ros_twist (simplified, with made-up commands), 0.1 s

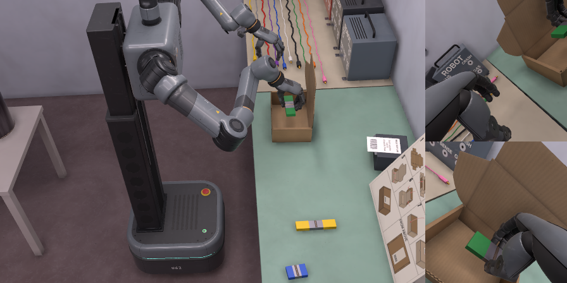R 534 -6 913, -1 0 -100, 100 3 -1, 29, tips 17 21 124, 25 66 125, 6 66 124, -14 66 121. L 470 288 936, 4 -1 -100, -98 17 -4, 61, tips 17 -8 123, 27 -85 125, 6 -86 125, -16 -86 121. Base. Camera 349 -1508 2181, -6 72 -69, 100 2 -7

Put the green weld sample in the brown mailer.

right_twist: {linear: {x: 0.034, y: 0.052, z: -0.174}, angular: {x: -0.03, y: 0.01, z: -0.15}}
right_gripper: {position: 0.014}
right_thumb: {thumb_x: 0.000, thumb_y: 0.000, thumb_z: 0.000}
right_index: {index_x: 0.000, index_y: 0.000, index_z: 0.000}
right_middle: {middle_x: 0.000, middle_y: 0.000, middle_z: 0.000}
right_ring: {ring_x: 0.000, ring_y: 0.000, ring_z: 0.000}
left_twist: {linear: {x: 0.000, y: 0.000, z: 0.000}, angular: {x: 0.00, y: 0.00, z: 0.00}}
left_gripper: {position: 0.060}
left_thumb: {thumb_x: 0.000, thumb_y: 0.000, thumb_z: 0.000}
left_index: {index_x: 0.000, index_y: 0.000, index_z: 0.000}
left_middle: {middle_x: 0.000, middle_y: 0.000, middle_z: 0.000}
left_ring: {ring_x: 0.000, ring_y: 0.000, ring_z: 0.000}
cmd_vel: {linear: {x: 0.000, y: 0.000}, angular: {z: 0.00}}
